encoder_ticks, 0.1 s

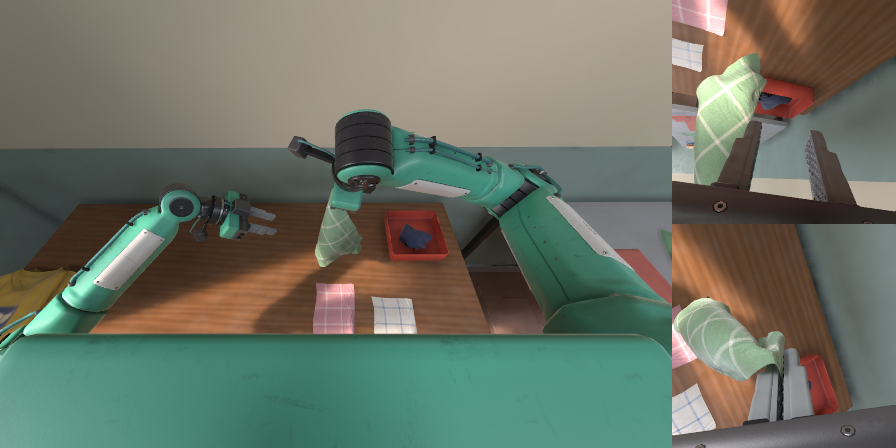R joints 71 19 -65 129 55 -115 11, 468 -14 1179, 48 9 -87, 87 -17 46, 2. L joints 16 49 -22 123 82 -68 -39, 483 178 1039, 20 -72 -66, 98 21 6, 37. Torso joints 757. Base. Head 0 54. Camera 128 1 1538, 58 0 -81, 0 -100 0
2861,2260,1310,3519,2674,745,2170,2,2231,2608,1797,3453,2979,1274,1607,37,757,0,0,2048,2048,2666

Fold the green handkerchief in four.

2898,2255,1297,3512,2708,754,2194,0,2164,2607,1821,3446,3001,1329,1565,44,758,0,0,2048,2048,2667
